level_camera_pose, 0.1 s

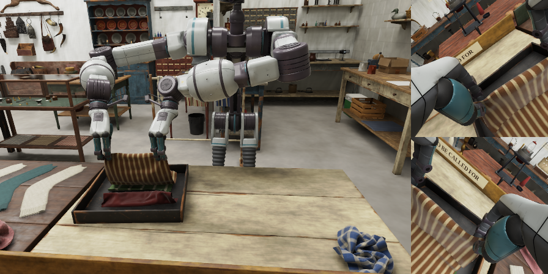R -376 427 932, 0 100 1, 13 1 -99, 0, tips 22 50 152, 30 69 154, 6 65 153. L -171 427 923, 0 100 -1, 15 1 99, 0, tips 22 -51 152, 29 -69 154, 6 -66 153. Base. Camera 1402, -1 36 93, 100 2 0
R406607483500600501513501401000t500500500i500500500m500500500 L457607481500600499515501599000t500500500i500500500m500500500 B500500500

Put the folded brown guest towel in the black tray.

R406609482t502518493i499484494m500497499 L458609480t502482493i499515494m500503498
